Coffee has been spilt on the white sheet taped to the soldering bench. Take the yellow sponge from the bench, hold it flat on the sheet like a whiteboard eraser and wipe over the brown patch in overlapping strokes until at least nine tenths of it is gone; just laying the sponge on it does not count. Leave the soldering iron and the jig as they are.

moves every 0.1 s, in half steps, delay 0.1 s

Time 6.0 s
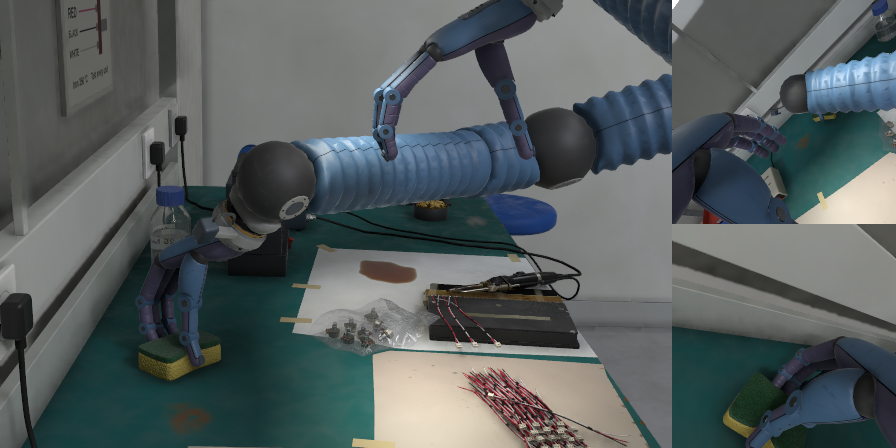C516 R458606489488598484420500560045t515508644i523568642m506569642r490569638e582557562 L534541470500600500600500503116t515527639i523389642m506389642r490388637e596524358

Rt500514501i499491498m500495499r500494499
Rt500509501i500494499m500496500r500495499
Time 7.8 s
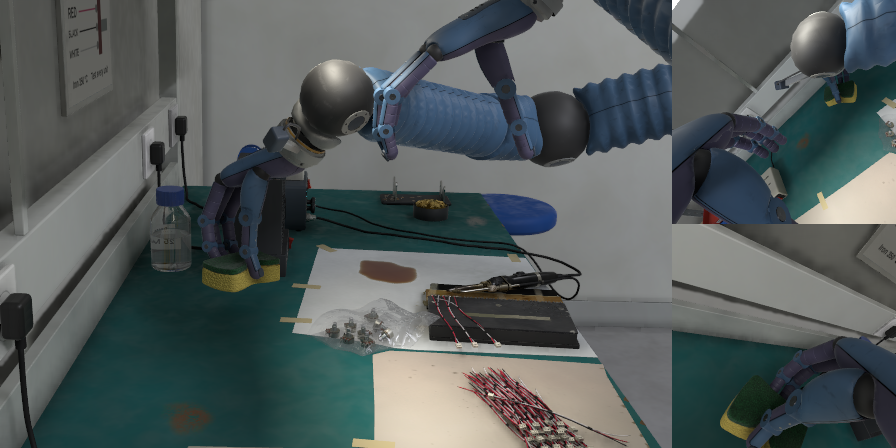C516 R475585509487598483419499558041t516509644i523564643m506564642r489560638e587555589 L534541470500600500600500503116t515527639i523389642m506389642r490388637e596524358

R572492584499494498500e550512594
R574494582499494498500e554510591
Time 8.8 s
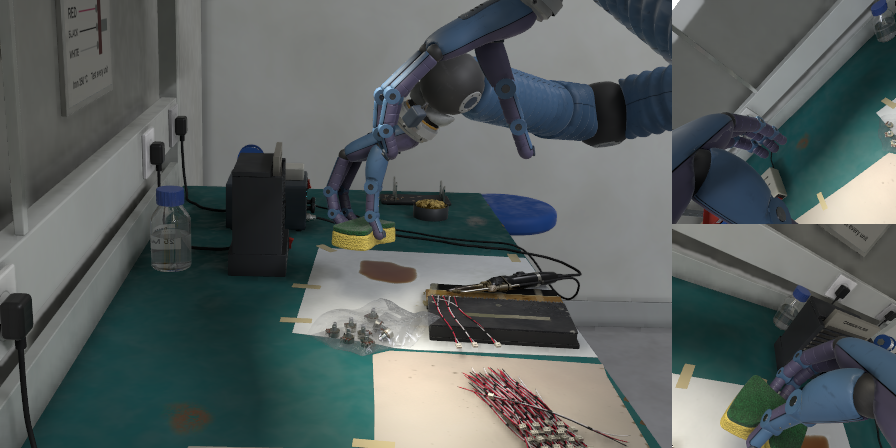C516 R513586553489598482413499550041t516509644i523564643m506564643r489560638e620556640 L534541470500600500600500503116t515527639i523389642m506389642r490388637e596524358

R562536570499496498500e577486564
R551548559e567494550
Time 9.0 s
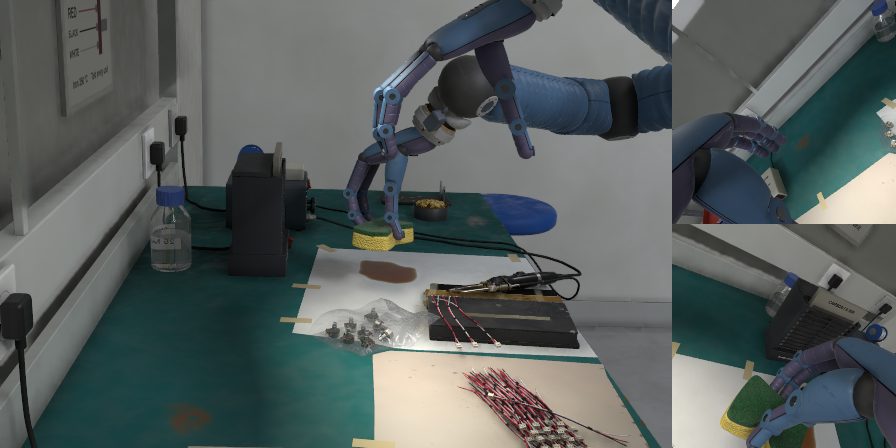C516 R521589561490598482413499549041t516509644i523564643m506564643r489560638e629555647 L534541470500600500600500503116t515527639i523389642m506389642r490388637e596524358

R538554542500498500500e553502533
R525556524500498500500
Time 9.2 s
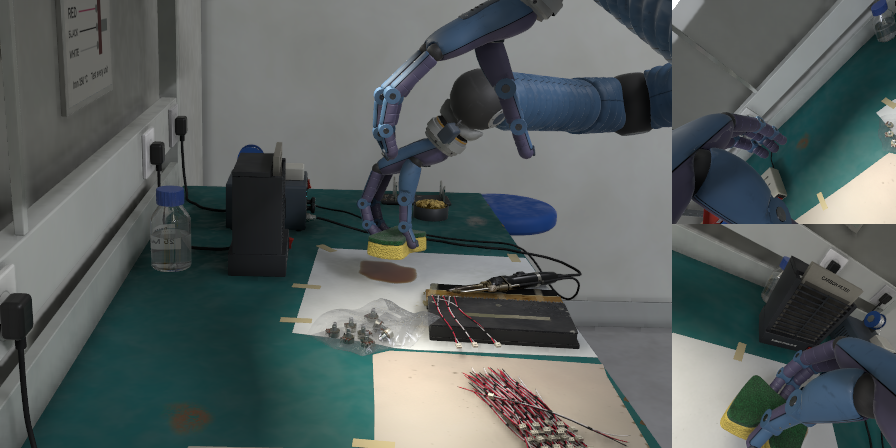C516 R526595567490598482412500548041t516509644i523564643m506564643r489560638e637553653 L534541470500600500600500503116t515527639i523389642m506389642r490388637e596524358

R514548515
R508538506
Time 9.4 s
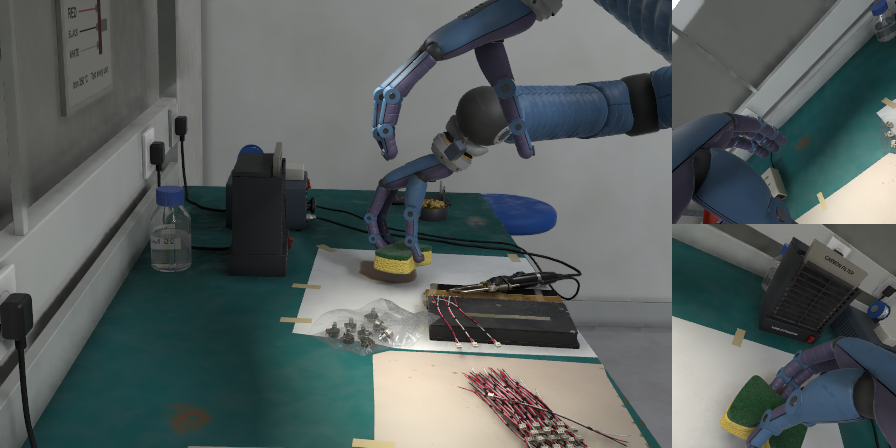C516 R528601569490598481412500547041t516509644i523564643m506564643r489560638e641554656 L534541470500600500600500503116t515527639i523389642m506389642r490388637e596524358

R502526501
R502512499
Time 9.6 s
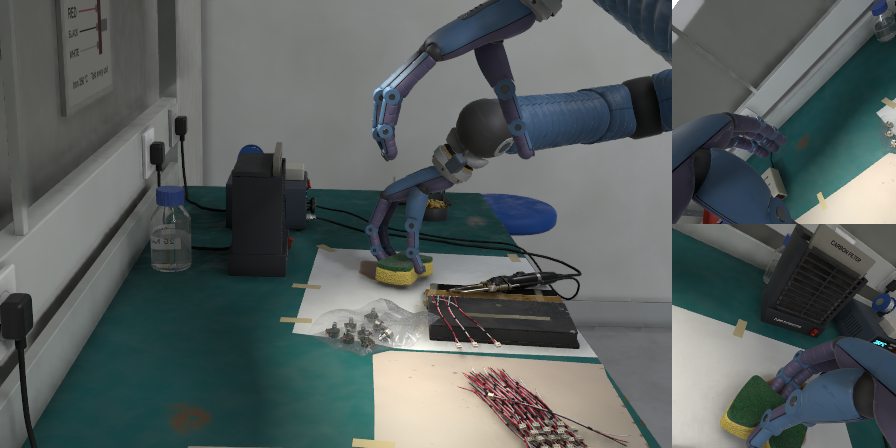C516 R528605570490598481412500547041t516509644i523564643m506564643r489560638e643555656 L534541470500600500600500503116t515527639i523389642m506389642r490388637e596524358

hold
hold
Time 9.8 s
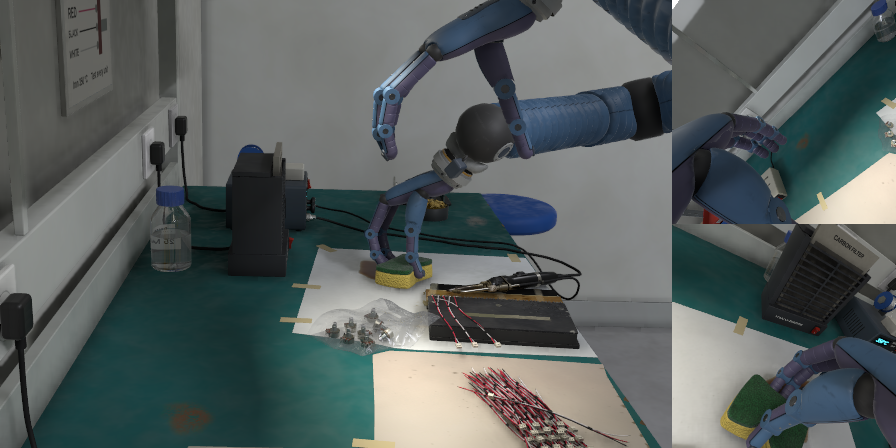C516 R528606570490598481412500547041t516508644i523564643m506564643r489560638e643556656 L534541470500600500600500503116t515527639i523389642m506389642r490388637e596524358

hold
R496500501
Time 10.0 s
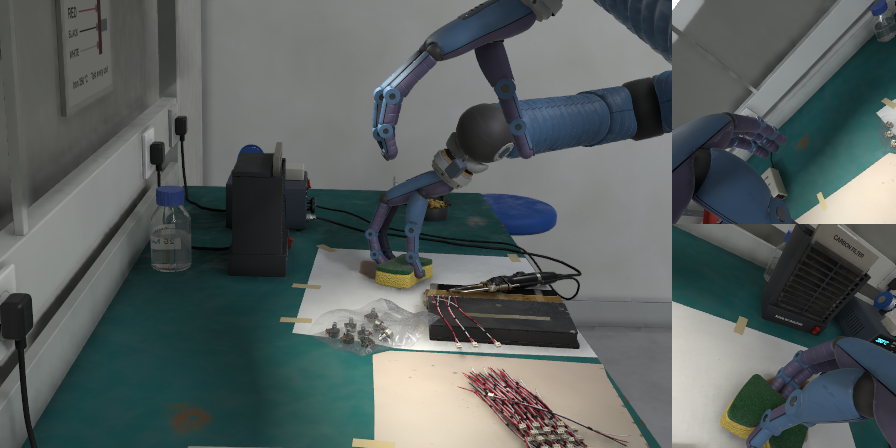C516 R528606570490598481412500547041t516508644i523564643m506564643r489560638e643556656 L534541470500600500600500503116t515527639i523389642m506389642r490388637e596524358

R488498508
R474498517
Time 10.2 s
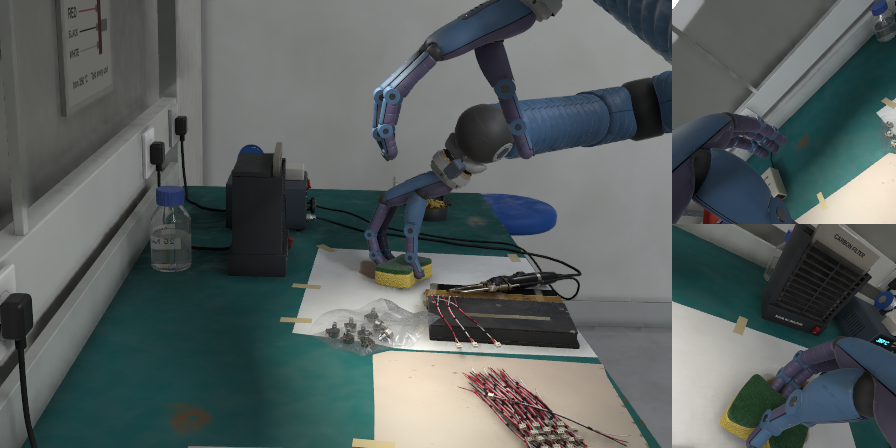C516 R527607570490598481412500547041t515508644i523564643m506564643r489560638e643556656 L534541470500600500600500503116t515527639i523389642m506389642r490388637e596524358

R457498526
R447496533
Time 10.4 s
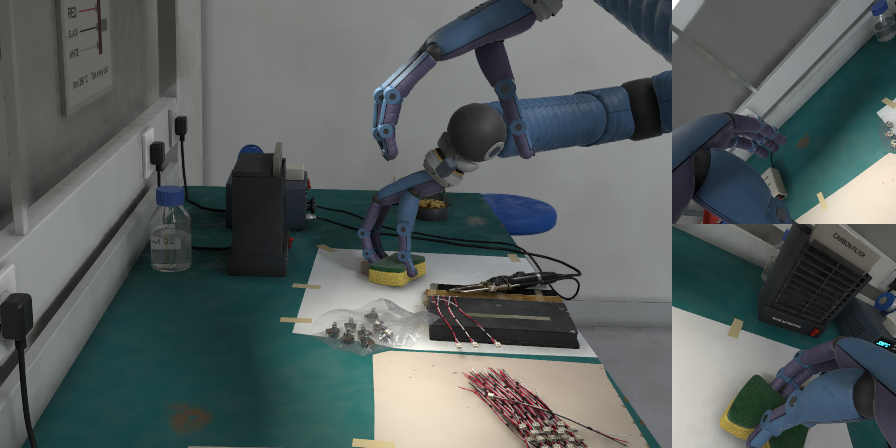C516 R524607572491598481412500547041t515508644i523564643m506564643r489560638e642556656 L534541470500600500600500503116t515527639i523389642m506389642r490388637e596524358

R444496538
R453496540
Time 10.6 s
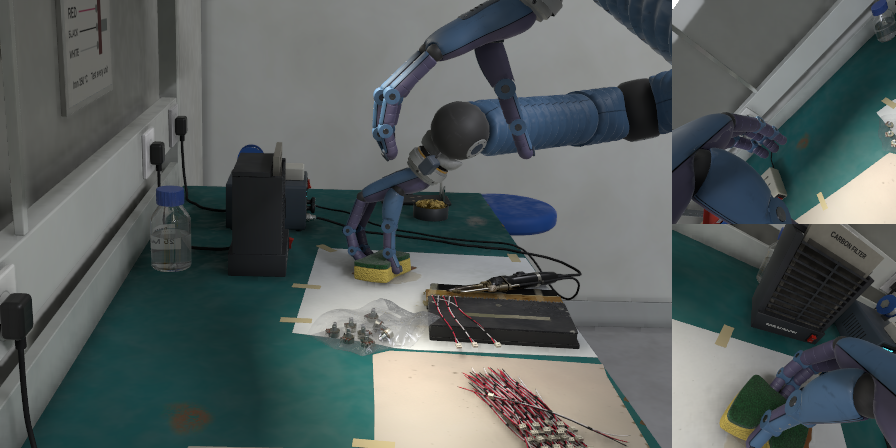C516 R518607576491598481412501547041t515508644i523564643m506564643r489560638e641556655 L534541470500600500600500503116t515527639i523389642m506389642r490388637e596524358

R469496539
R492498531
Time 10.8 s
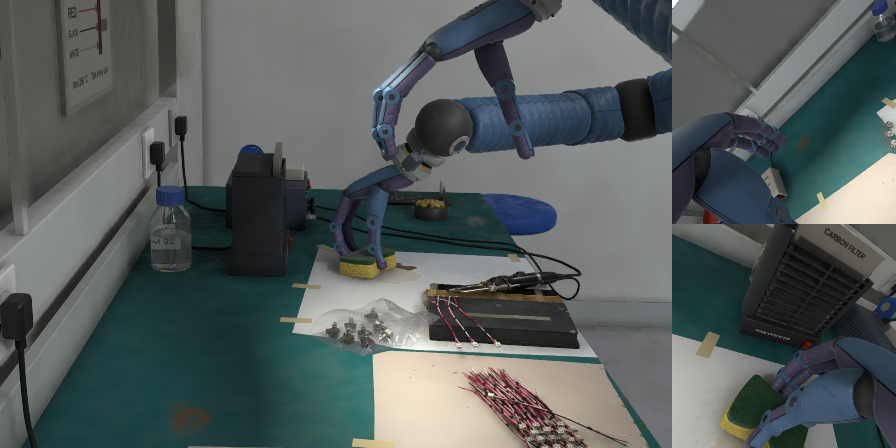C516 R513607581491598481412501547041t515508644i523564643m506564643r489560638e639556654 L534541470500600500600500503116t515527639i523389642m506389642r490388637e596524358

R514498515
R533498493
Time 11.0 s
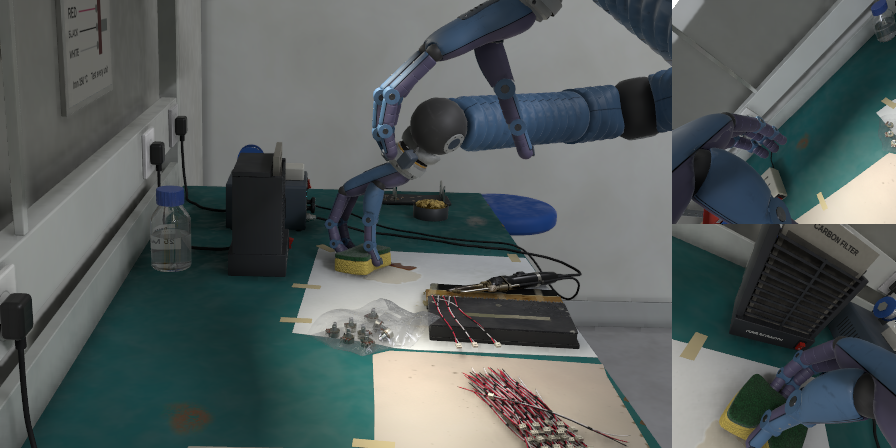C516 R513607584491598481412500547042t516508644i523564643m506564643r489560638e640555655 L534541470500600500600500503116t515527639i523389642m506389642r490388637e596524358

R547498475
R556498462
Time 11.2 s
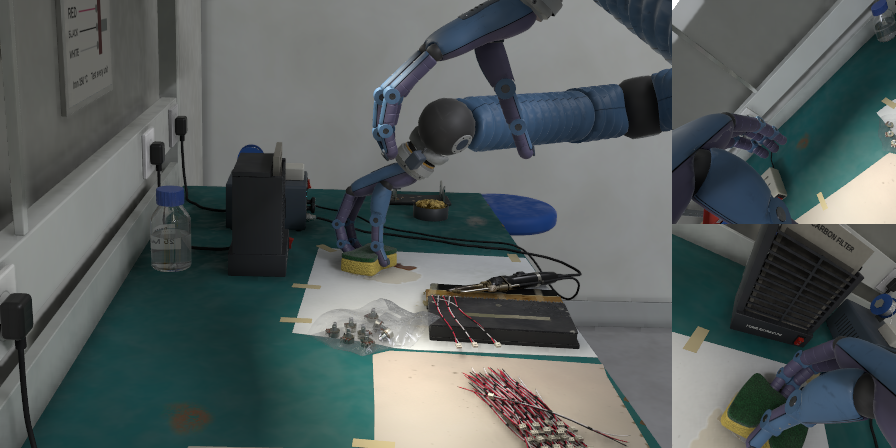C516 R517607583490598481412500547041t516508644i523564643m506564643r489560638e642555656 L534541470500600500600500503116t515527639i523389642m506389642r490388637e596524358

R561498459
R559498465
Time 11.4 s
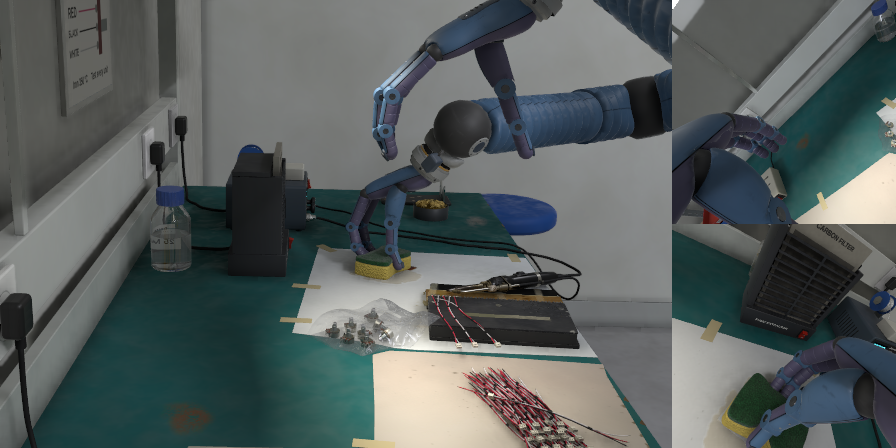C516 R522607579490598482412500547041t516508644i523564643m506564643r489560638e644555657 L534541470500600500600500503116t515527639i523389642m506389642r490388637e596524358

R552498478
R536498494
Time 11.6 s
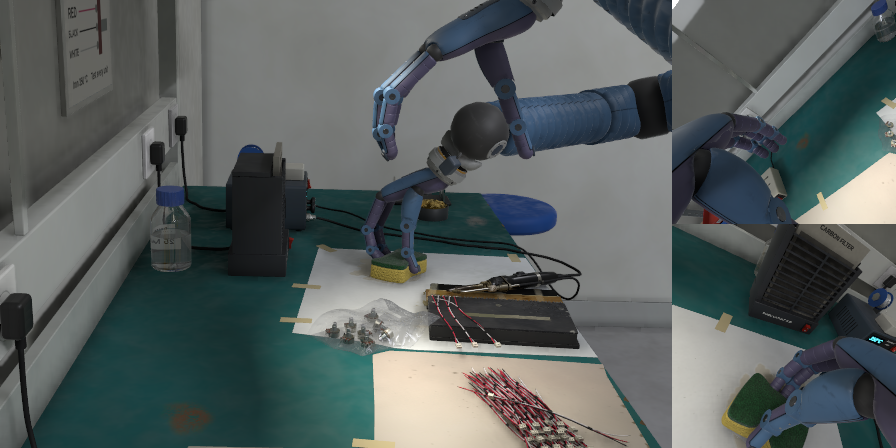C516 R528607576490598482412500547041t516508644i523564643m506564643r489560638e646555658 L534541470500600500600500503116t515527639i523389642m506389642r490388637e596524358

R516498512
R490498525
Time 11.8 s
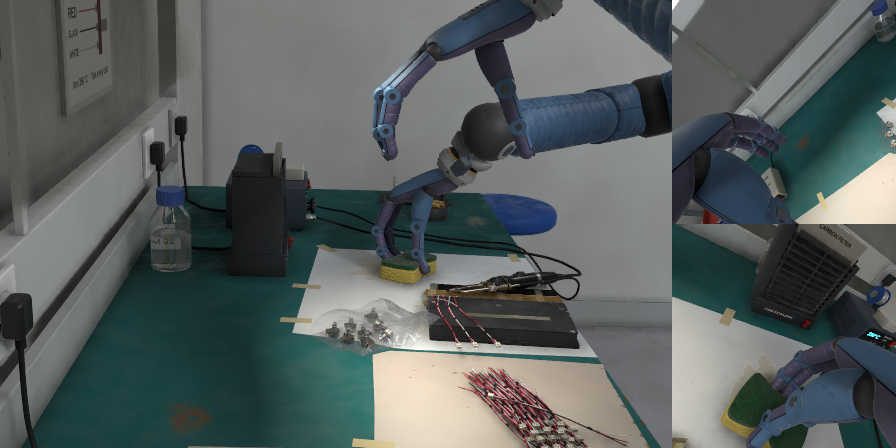C516 R531607576490598482412500547041t516508644i523564643m506564643r489560638e648555659 L534541470500600500600500503116t515527639i523389642m506389642r490388637e596524358

R468498534
R452498536
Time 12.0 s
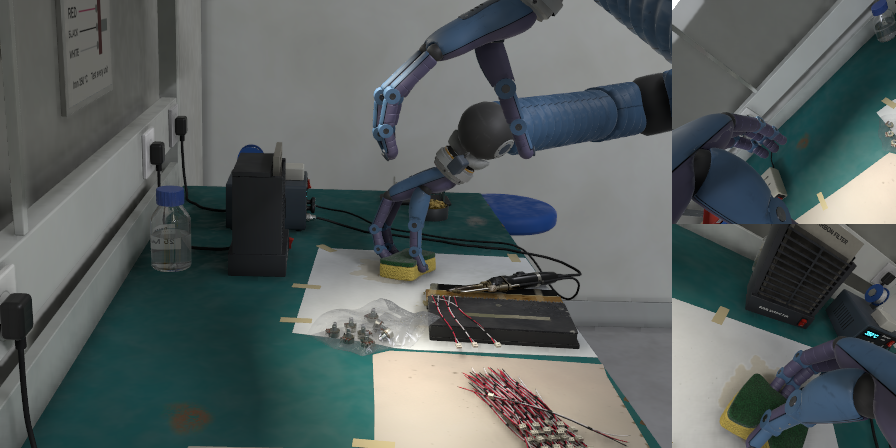C516 R529607579490598482412500547042t516508644i523564643m506564643r489560638e649554660 L534541470500600500600500503116t515527639i523389642m506389642r490388637e596524358

R443498536
R443496536
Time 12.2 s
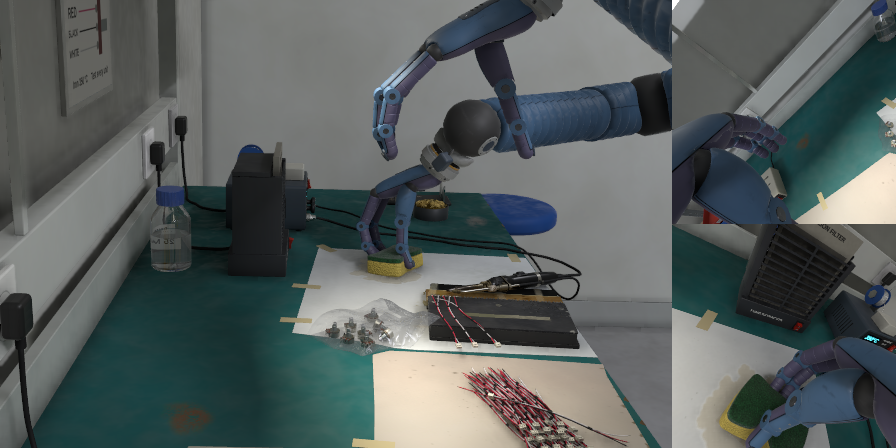C516 R523607583491598481412500547042t516508644i523564642m506564643r489560638e648554659 L534541470500600500600500503116t515527639i523389642m506389642r490388637e596524358

R447496533
R457498526
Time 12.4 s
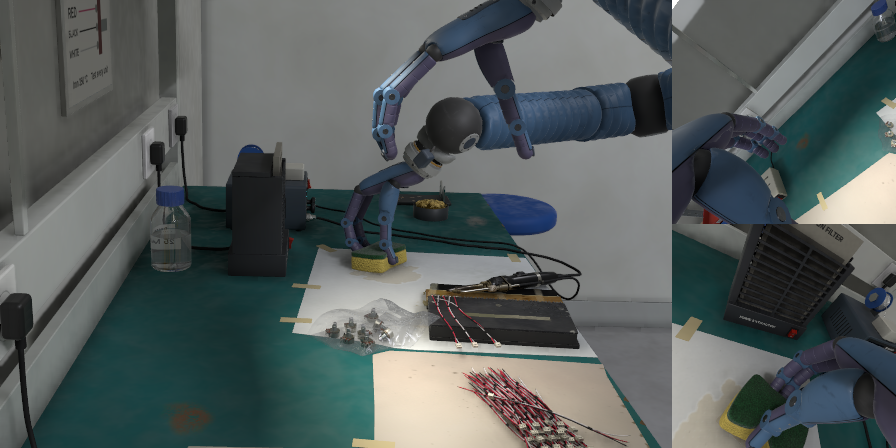C516 R517607587491598481412501547042t516508644i523564642m506564643r489560638e646555658 L534541470500600500600500503116t515527639i523389642m506389642r490388637e596524358

R470498519
R484496510
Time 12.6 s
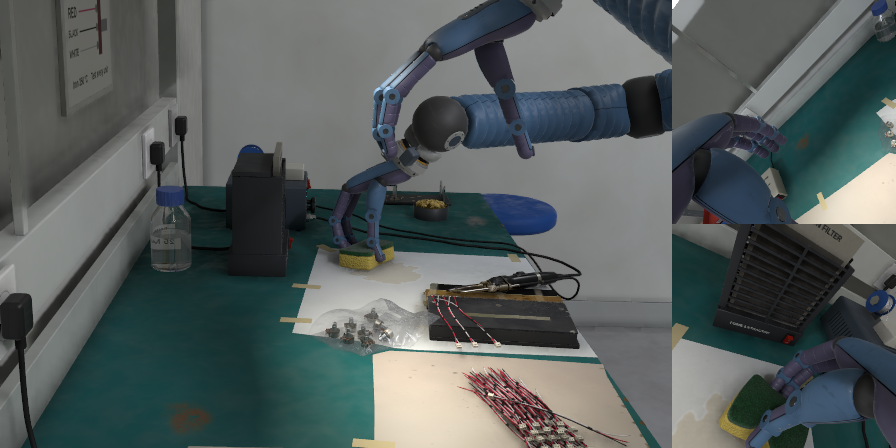C516 R513607590491598481412501547042t516507644i523564642m506564642r489560638e644555657 L534541470500600500600500503116t515527639i523389642m506389642r490388637e596524358

R495496503
hold
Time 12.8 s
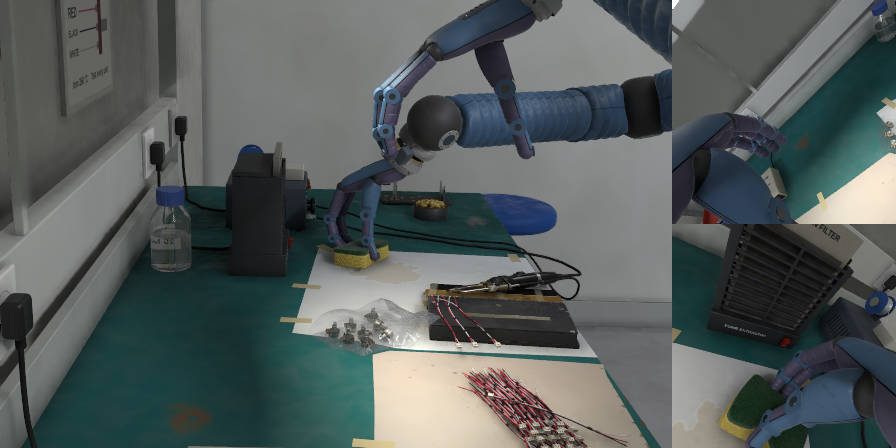C516 R512607591491598481412501547042t516508644i523564642m506564643r489560638e643555657 L534541470500600500600500503116t515527639i523389642m506389642r490388637e596524358

hold
R501484498
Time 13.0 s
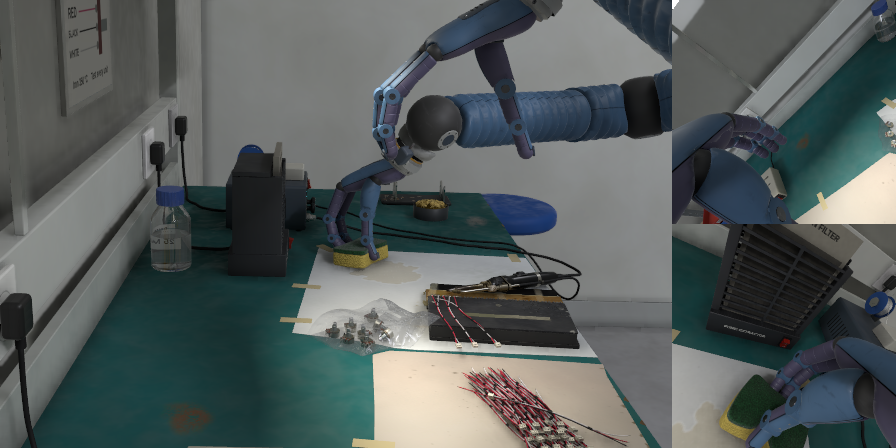C516 R511607591490598481412500547042t516508644i523564642m506564643r489560638e643555656 L534541470500600500600500503116t515527639i523389642m506389642r490388637e596524358

R501470496
R501446487
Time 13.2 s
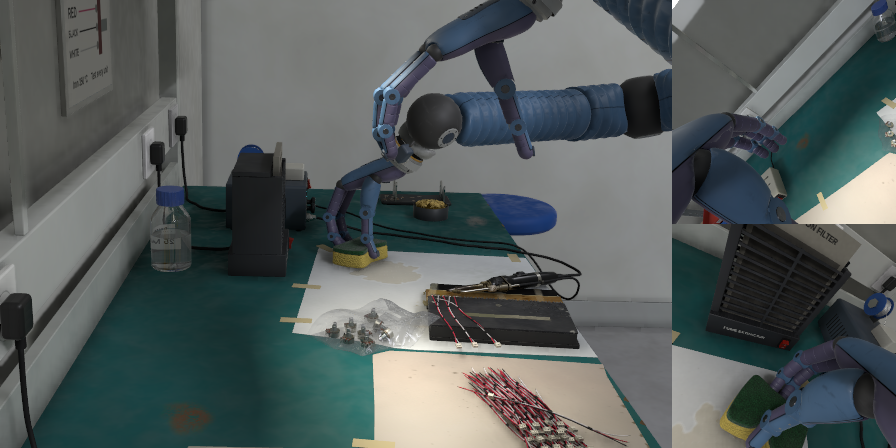C516 R511605591490598481412500547041t516508644i523564643m506564643r489560638e643555657 L534541470500600500600500503116t515527639i523389642m506389642r490388637e596524358

R501430475
R502422452
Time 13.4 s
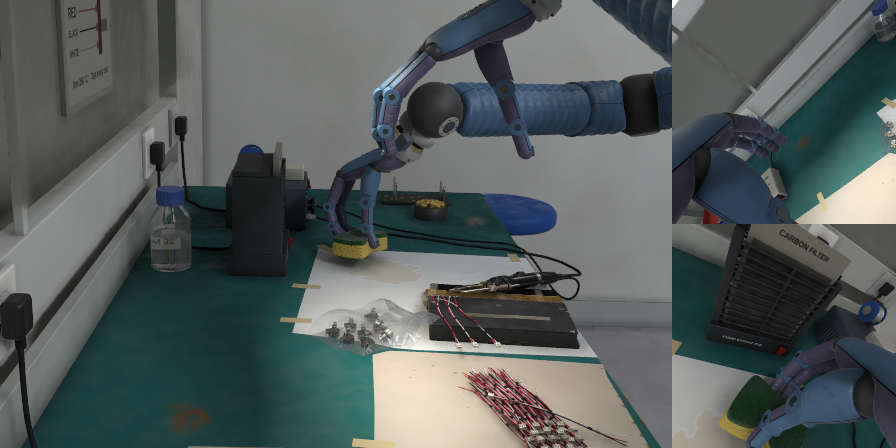C516 R511600590490598481412500547041t515508644i523564643m506564643r489560638e642554657 L534541470500600500600500503116t515527639i523389642m506389642r490388637e596524358

R501426427
R500444407500502500500e442506460
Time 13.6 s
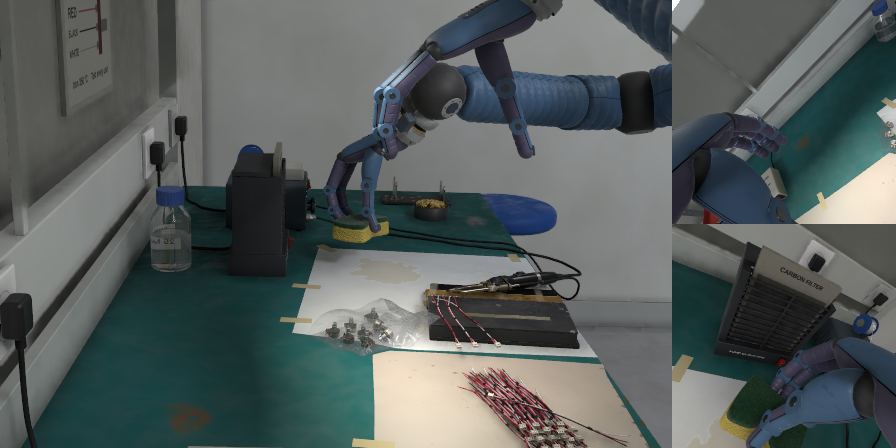C516 R511592584490598481412500547041t515508644i523564643m506564643r489560638e639553655 L534541470500600500600500503116t515527639i523389642m506389642r490388637e596524358

R499464397500504500500e437514451
R494480394502504499500e434522441
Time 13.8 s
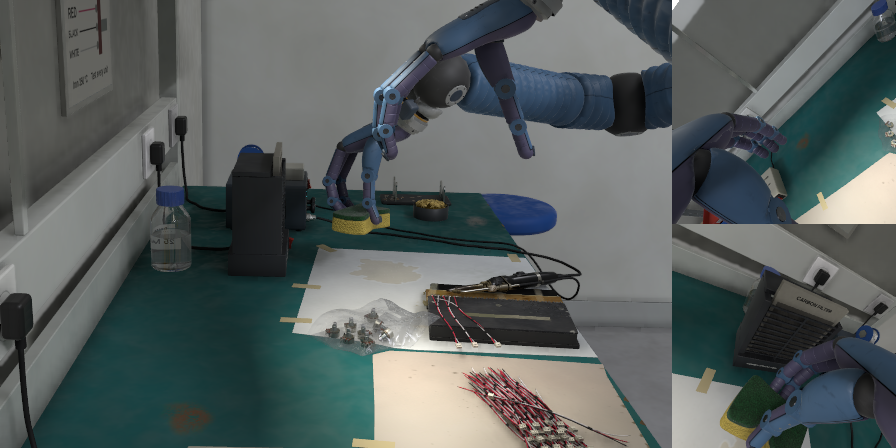C516 R511587574490598482412500548041t515508644i523564643m506564643r489560638e634553652 L534541470500600500600500503116t515527639i523389642m506389642r490388637e596524358

R487486392500504500500e430526432
R476490395500504500500e428526424
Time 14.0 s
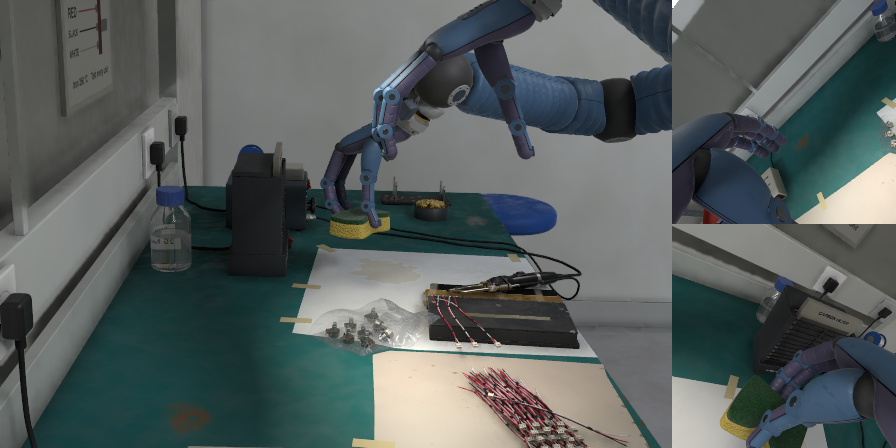C516 R510586563490598482413500549041t515508644i523564643m506564643r489560638e627555646 L534541470500600500600500503116t515527639i523389642m506389642r490388637e596524358

R468496397500504500500e426524418
R456494400500504500500e427518414
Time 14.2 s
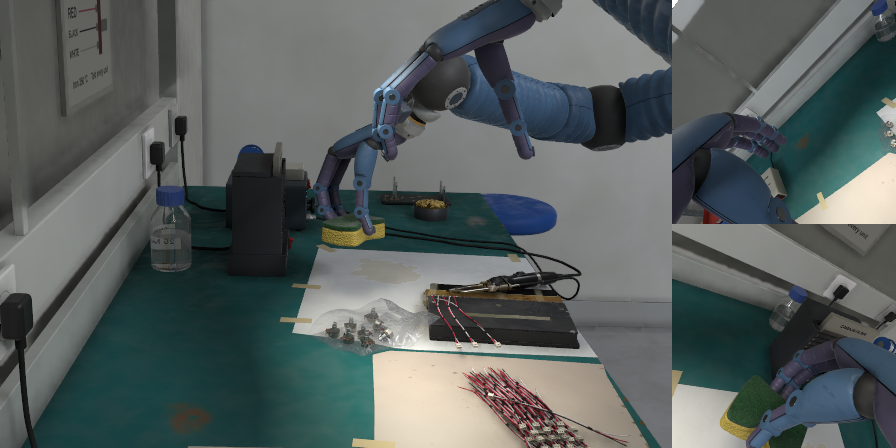C516 R507585552490598482414500551041t515508644i523564643m506564643r489560638e620558639 L534541470500600500600500503116t515527639i523389642m506389642r490388637e596524358

R451496403501504502500e430514409
R444496407501504502500e431510407
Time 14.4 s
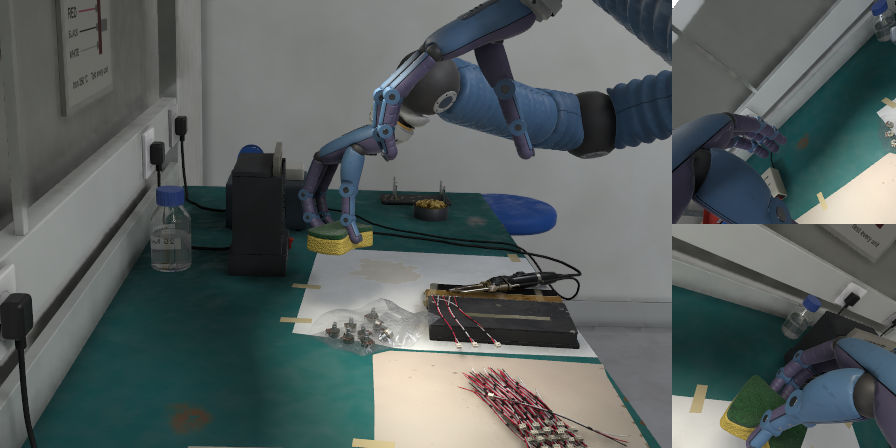C516 R502585541490598482415500552041t515508644i523564643m506564643r489560638e612560630 L534541470500600500600500503116t515527639i523389642m506389642r490388637e596524358

R441498410501504502500e435506404
R437500413500506500500e438502401
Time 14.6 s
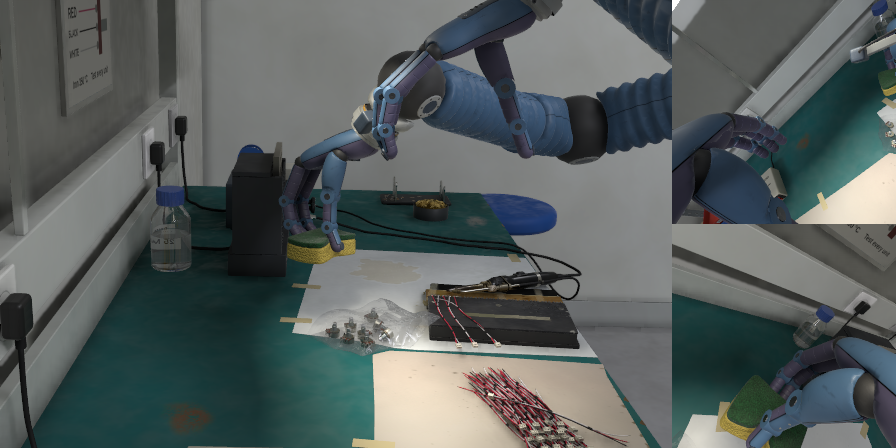C516 R495585531489598482415500553041t515508644i523564643m506564643r489560638e605560620 L534541470500600500600500503116t515527639i523389642m506389642r490388637e596524358

R434500416500506500500e441498398
R430502417501504502500e445494397
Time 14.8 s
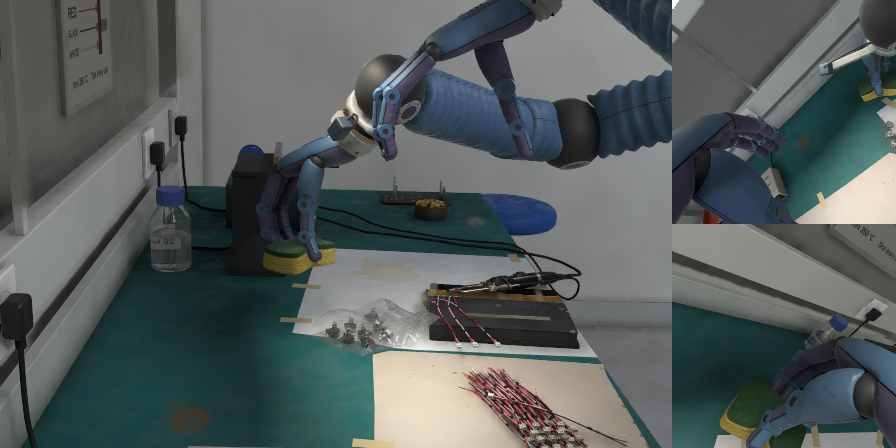C516 R488586522489598483417501555041t515508644i523564643m506564643r489560638e599560610 L534541470500600500600500503116t515527639i523389642m506389642r490388637e596524358

R431506419501504502500e449492396
R429508422501504502500e455490394
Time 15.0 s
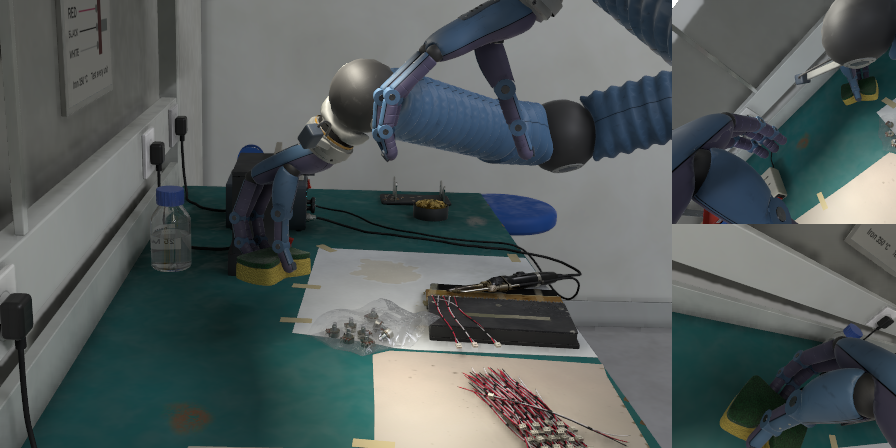C516 R481586514489598483417500556041t515508644i523564643m506564643r489560638e593559600 L534541470500600500600500503116t515527639i523389642m506389642r490388637e596524358

R432516423501504502500e460490391
R435526426501504502500e466492391
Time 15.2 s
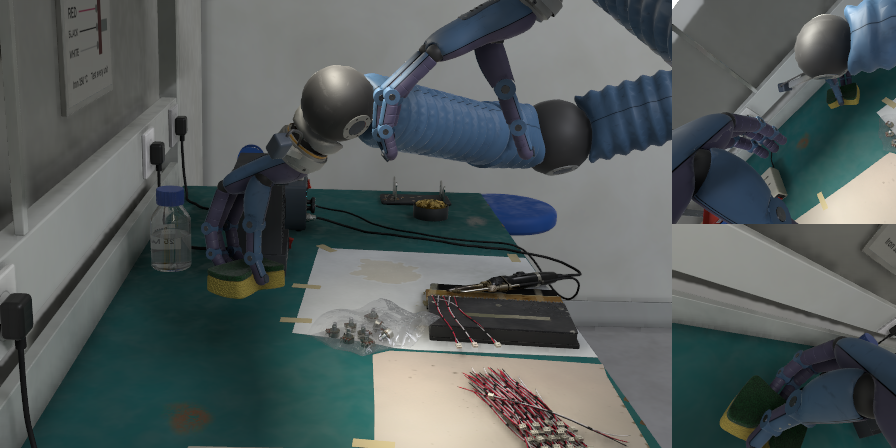C516 R473588505489598483418501557041t515508644i523564643m506564643r489560638e588558589 L534541470500600500600500503116t515527639i523389642m506389642r490388637e596524358

R441536433499504502500e474494395
R451548449e484502411
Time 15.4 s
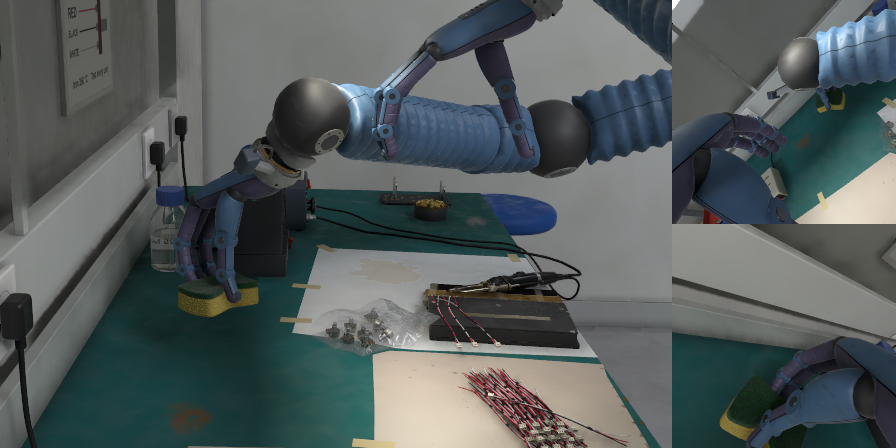C516 R466592497489598484419501559041t515508644i523564643m506564643r489560638e584557578 L534541470500600500600500503116t515527639i523389642m506389642r490388637e596524358

R463550462501502502500e493506427
R480552479501502502500e496512447
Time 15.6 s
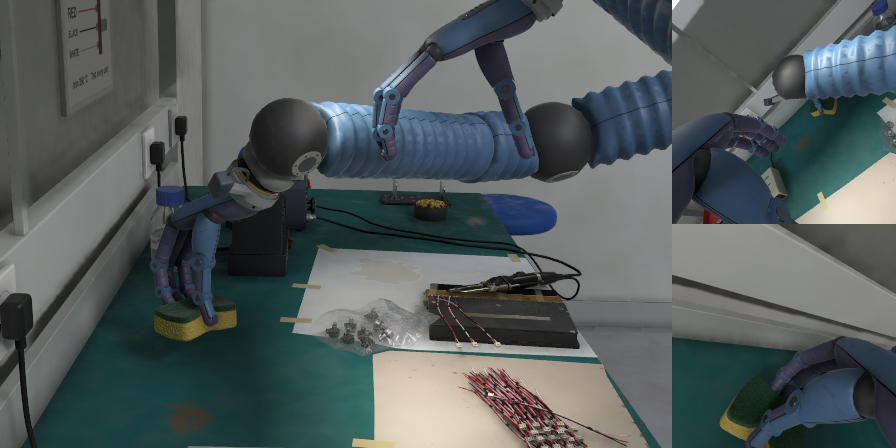C516 R461597492488598483419501559041t515508644i523564643m506564643r489560638e582556568 L534541470500600500600500503116t515527639i523389642m506389642r490388637e596524358

R489544489
R496530499
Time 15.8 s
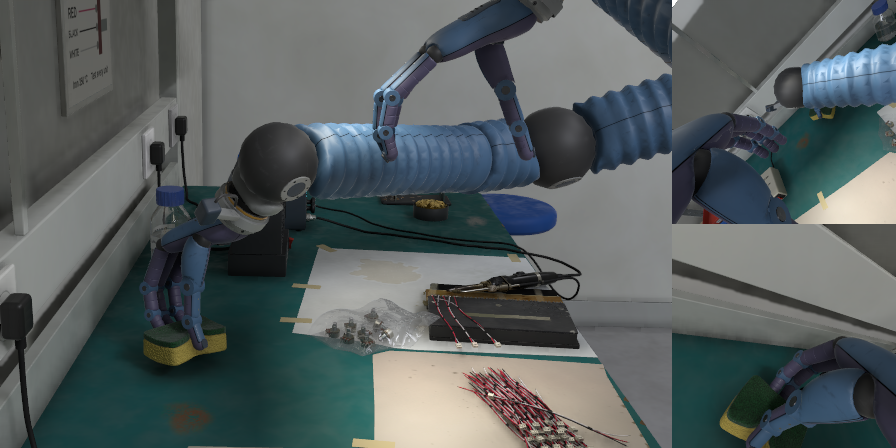C516 R459603490488598484420500560041t515508644i523564643m506564643r489560638e582557563 L534541470500600500600500503116t515527639i523389642m506389642r490388637e596524358

R502518499
R502508501
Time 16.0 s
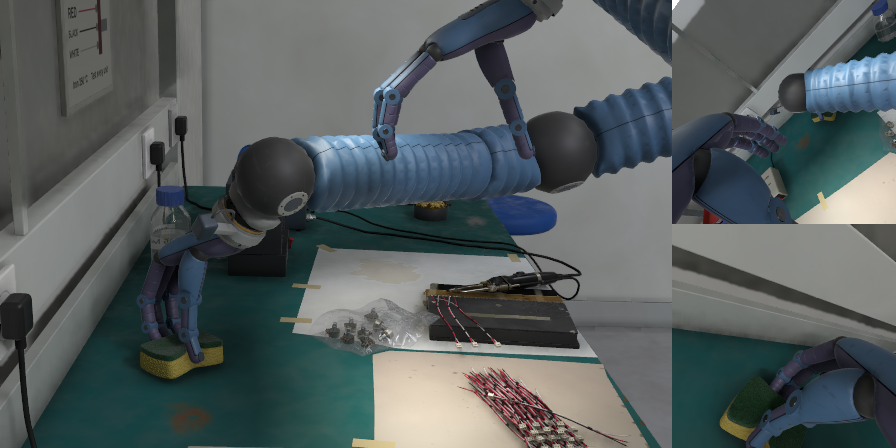C516 R458606489488598484420500560041t515508644i523564643m506564643r489560638e582558562 L534541470500600500600500503116t515527639i523389642m506389642r490388637e596524358

hold
hold
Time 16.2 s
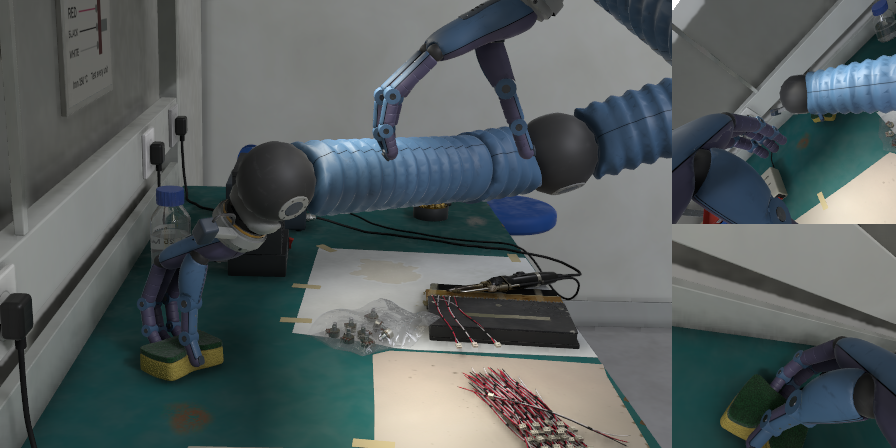C516 R458606489488598484420500560041t515508644i523564643m506564643r489560638e582559561 L534541470500600500600500503116t515527639i523389642m506389642r490388637e596524358

hold
R502496501t499501500i500501500m500502500r500501500
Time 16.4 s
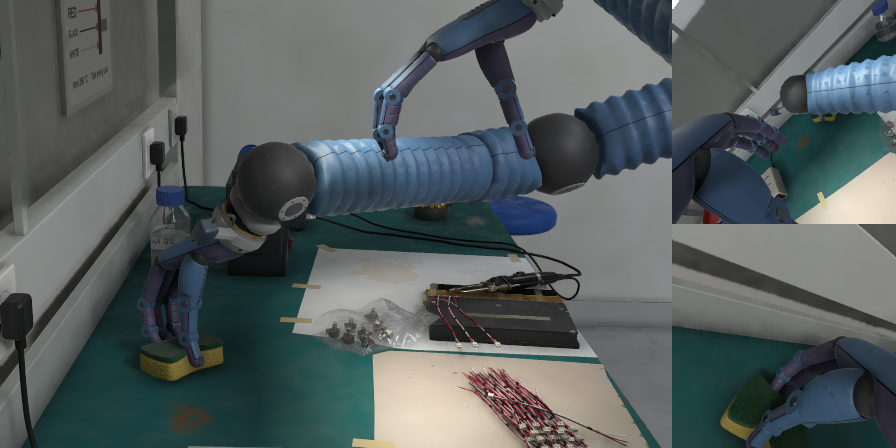C516 R458607489488598484420500560041t515508644i523564643m506564643r489560638e582559561 L534541470500600500600500503116t515527639i523389642m506389642r490388637e596524358

R502492501t499494500i500512501m500512501r500512501
R502490501t500486498i500523500m500517500r500524500
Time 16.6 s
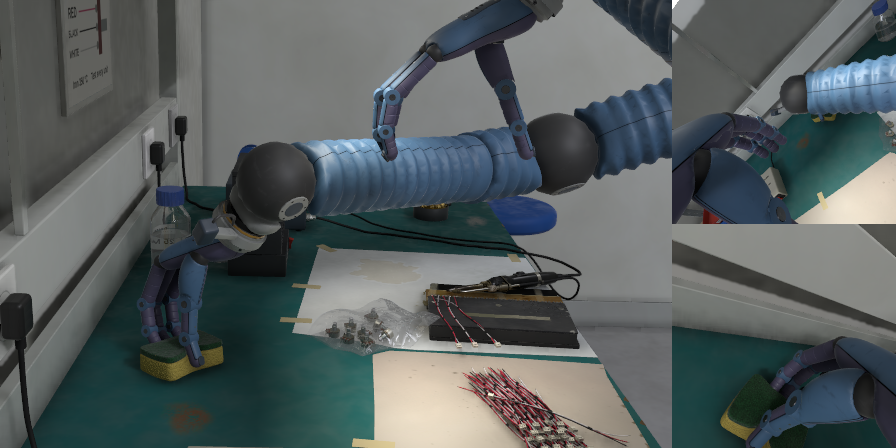C516 R458606489488598484420500560044t515507644i523566643m506565643r489562639e582559561 L534541470500600500600500503116t515527639i523389642m506389642r490388637e596524358

R502488501t500485497i500524499m500522499r500528499
R501480502t500488498m500517499r500521498
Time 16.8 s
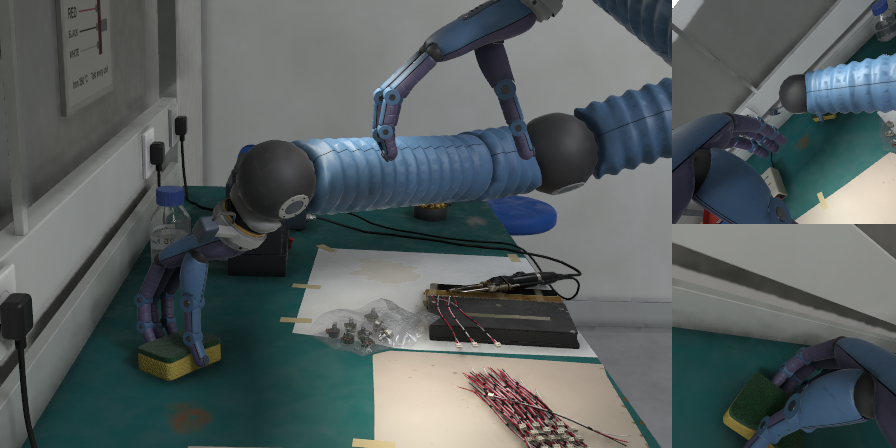C516 R458606489488598484420500560066t515498643i523581643m506578643r489577639e582559561 L534541470500600500600500503116t515527639i523389642m506389642r490388637e596524358

R502470501t500495499m500511499
R502454501
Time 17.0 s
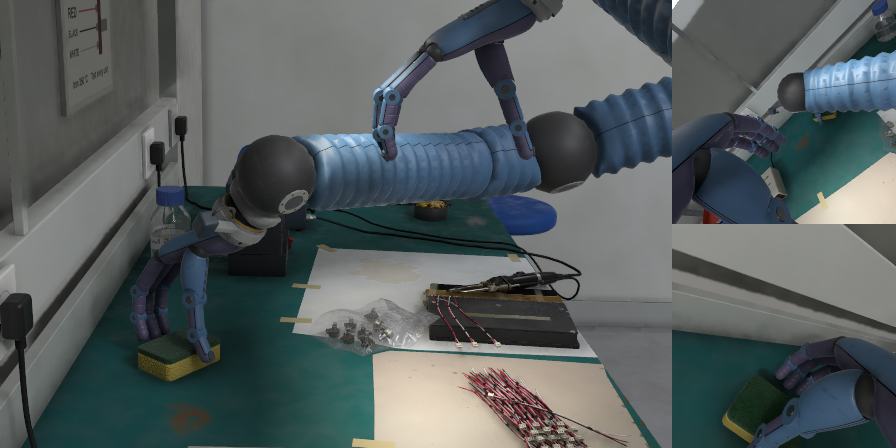C516 R458604489488598484420500560085t515491641i523591642m506589642r489591638e582558562 L534541470500600500600500503116t515527639i523389642m506389642r490388637e596524358

R506440500
R517424495e491474506
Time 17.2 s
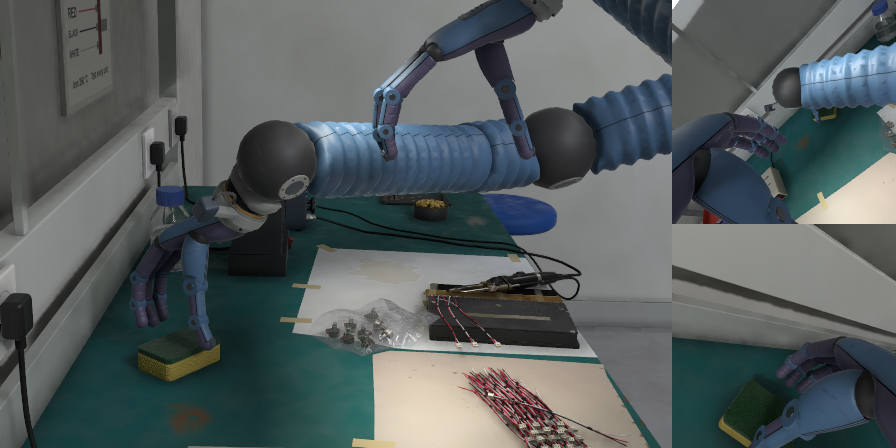C516 R458599489487598484420500560086t515491641i523592642m506592642r489593637e581557562 L534541470500600500600500503116t515527639i523389642m506389642r490388637e596524358

R530420490e492474510
R536426488e494480510
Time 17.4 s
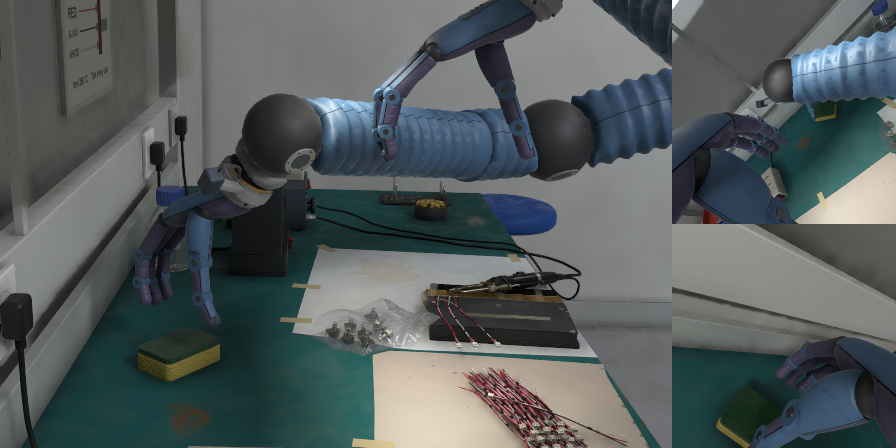C516 R461591488487598484420500560086t515491641i523592642m506592642r489593637e581554564 L534541470500600500600500503116t515527639i523389642m506389642r490388637e596524358

R538440488
R530460490
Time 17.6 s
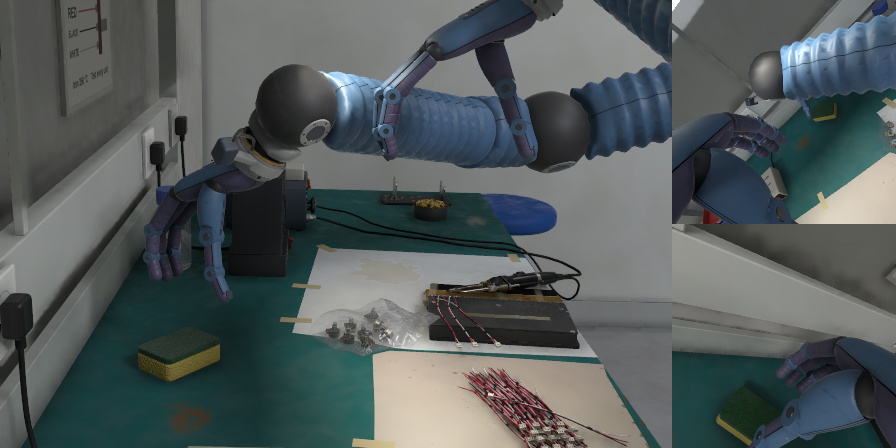C516 R464584487487598484420499560086t515491641i523592642m506592642r489593637e580552566 L534541470500600500600500503116t515527639i523389642m506389642r490388637e596524358

R521472492
R510484497
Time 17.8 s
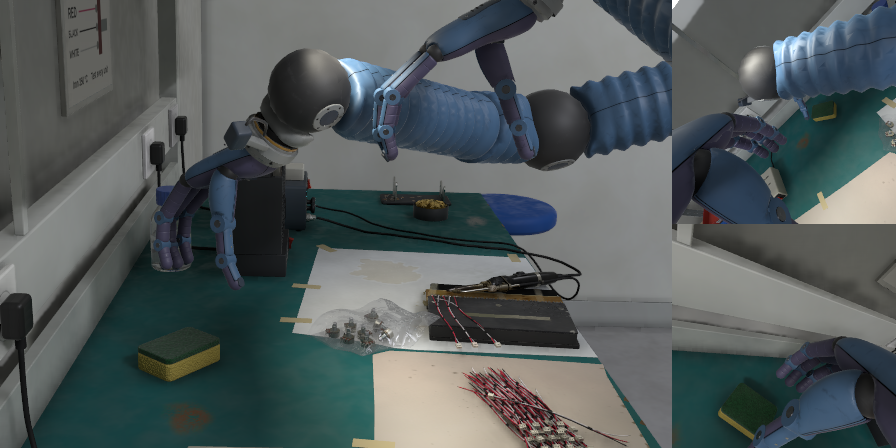C516 R467580486487598484420500560086t515491641i523592642m506592642r489593637e580551567 L534541470500600500600500503116t515527639i523389642m506389642r490388637e596524358

R504492501
hold
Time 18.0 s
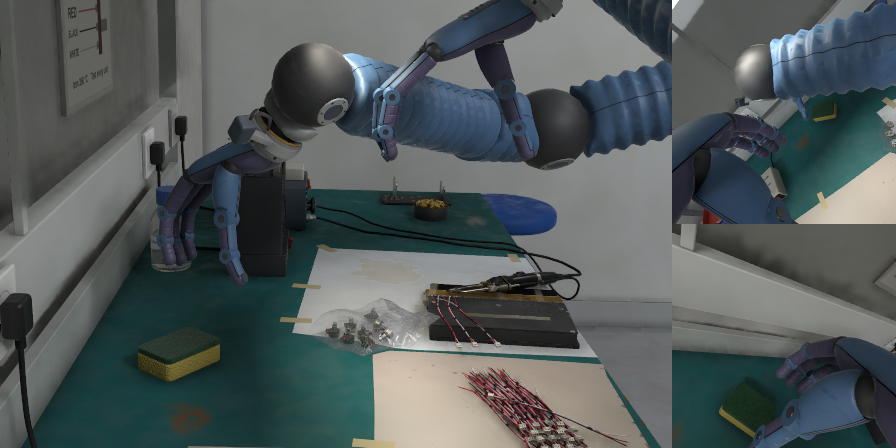C516 R468579485487598484420500560086t515491641i523592642m506592642r489593637e580551567 L534541470500600500600500503116t515527639i523389642m506389642r490388637e596524358

hold
hold
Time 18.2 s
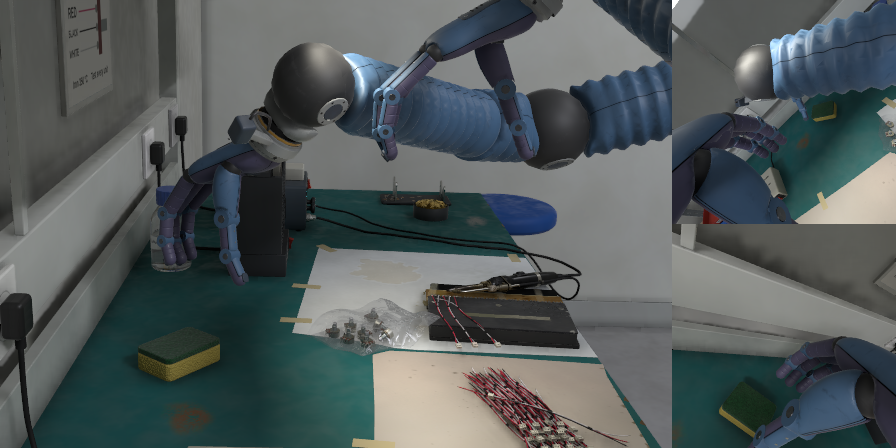C516 R468579485488598484420500560086t515491641i523592642m506592642r489593637e580551567 L534541470500600500600500503116t515527639i523389642m506389642r490388637e596524358

hold
hold
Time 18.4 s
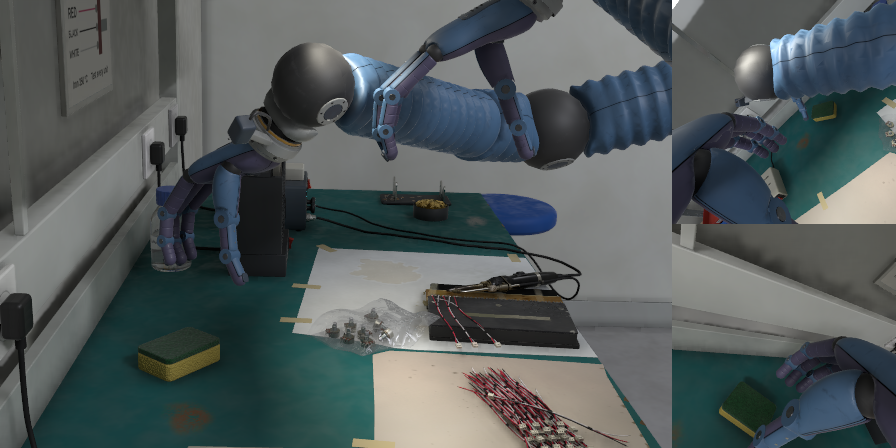C516 R468579485488598484420500560086t515491641i523592642m506592642r489593637e580551567 L534541470500600500600500503116t515527639i523389642m506389642r490388637e596524358

hold
hold
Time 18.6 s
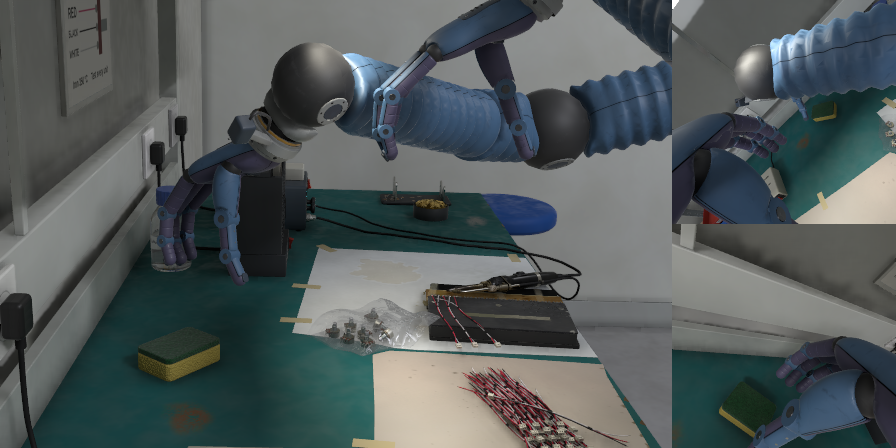C516 R468579485488598484420500560086t515491641i523592642m506592642r489593637e580551567 L534541470500600500600500503116t515527639i523389642m506389642r490388637e596524358

hold
hold
